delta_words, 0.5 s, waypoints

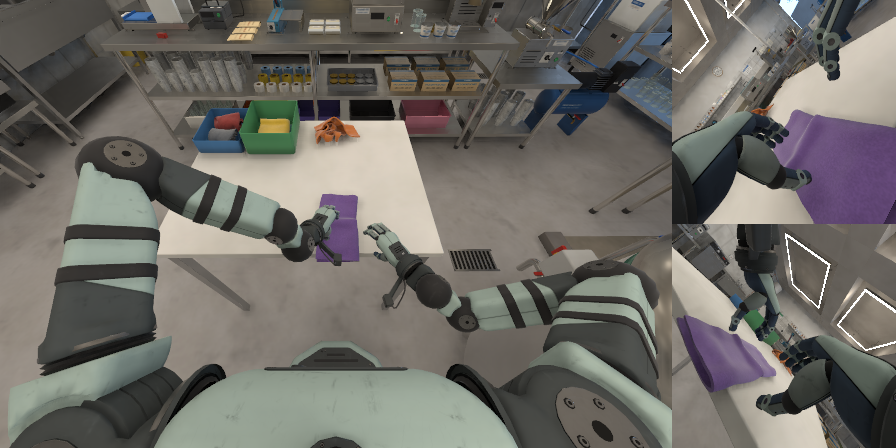R 100 544 302, -32 77 55, -38 -64 66, 55, tips 12 5 104, 18 73 105, 3 74 105, -11 74 102. L -14 552 360, 13 94 30, -33 33 -88, 54, tips 13 -7 105, 18 -73 106, 3 -73 105, -11 -74 102. Base. Head 0 56. Camera 1409, 0 83 56, 100 0 0

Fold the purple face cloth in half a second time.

R left 56 down 22 near 30 tipaway 4 tipleft 3 open 1t500500500i500500500m500500500r500500500 L left 19 down 15 near 85 tipaway 21 cw 10 tipright 10 open 2t500502500i500499500m500500500r500500500 B500500500
